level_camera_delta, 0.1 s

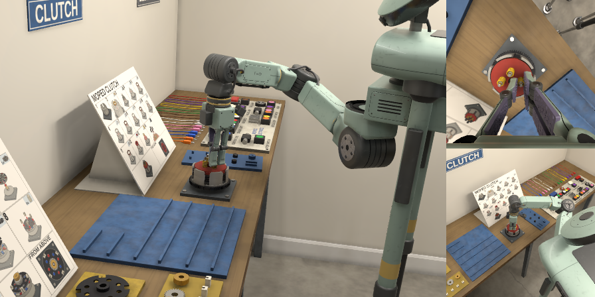R 9 505 1405, -1 100 0, 55 0 -83, 11. Base. Camera 1426, 2 32 95, 100 -6 0

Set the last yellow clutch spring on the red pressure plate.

R500500500500500500505 B500500500
